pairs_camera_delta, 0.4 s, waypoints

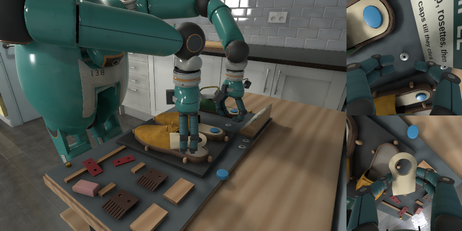R 32 63 541, 2 90 43, 6 43 -90, 45, tips 0 -31 145, 12 31 146, -12 30 147. L 202 10 795, 0 91 42, 48 37 -79, 37, tips 0 28 130, 12 -26 130, -12 -26 130. Base. Camera 1192, 0 -90 -43

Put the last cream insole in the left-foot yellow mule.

R: position x=+11 y=-24 z=+37 rotation rx=+0.7 ry=+26.9 rz=+12.7 grip=-3 thumb thumb_x=+0 thumb_y=+2 thumb_z=-1 index index_x=+0 index_y=-1 index_z=+0 middle middle_x=+0 middle_y=+0 middle_z=+1 | L: position x=+0 y=+0 z=+0 grip=+1 thumb thumb_x=+0 thumb_y=+0 thumb_z=+0 index index_x=+0 index_y=+0 index_z=+0 middle middle_x=+0 middle_y=+1 middle_z=+0 | base forward=+0 left=+0 turn_left=+0.0
